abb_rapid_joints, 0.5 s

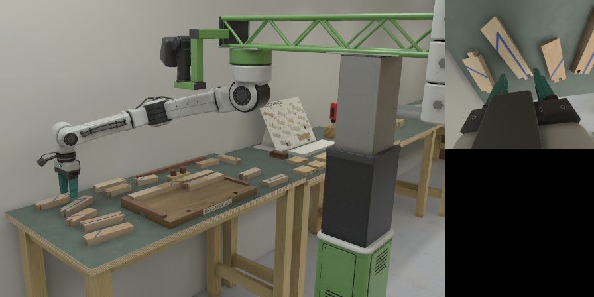R joints -14 76 -93 60 79 -80 163, 853 407 82, 0 0 -100, -100 -3 0, 56. Torso joints 502. Base. Camera -633 1154 677, 66 -70 -26, -73 -69 1
MoveAbsJ [-13.6,75.9,-93.4,60.1,79.3,-79.8,163.3], vmax, fine, tool0;
g_MoveTo 55.7;
Set_torso [501.7];
Set_base [0.0,0.0,0.0];

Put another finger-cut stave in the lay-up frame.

MoveAbsJ [-13.6,75.9,-93.4,59.9,79.3,-79.8,163.2], vmax, fine, tool0;
Set_base [64.5,15.5,0.0];
